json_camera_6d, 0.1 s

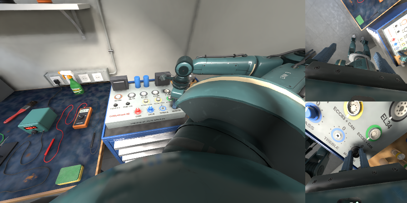R 117 16 530, -1 71 70, 37 -65 66, 18. L -344 -41 -5, 0 71 70, 65 -53 54, 110. Base. Head -49 44. Camera 458, 0 -71 -70
{"right": {"position": [0.117, 0.016, 0.530], "rotation": [-0.930, -0.263, 0.255, 0.366, -0.654, 0.662], "gripper": 0.018}, "left": {"position": [-0.344, -0.041, -0.005], "rotation": [-0.761, -0.455, 0.463, 0.649, -0.533, 0.543], "gripper": 0.110}, "base": [0.000, 0.000, 0.000], "head": [-0.863, 0.775]}

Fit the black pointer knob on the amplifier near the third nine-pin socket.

{"right": {"position": [0.117, 0.015, 0.530], "rotation": [-0.930, -0.255, 0.263, 0.366, -0.650, 0.666], "gripper": 0.037}, "left": {"position": [-0.343, -0.041, -0.005], "rotation": [-0.761, -0.455, 0.463, 0.649, -0.533, 0.543], "gripper": 0.110}, "base": [0.000, 0.000, 0.000], "head": [-0.860, 0.774]}
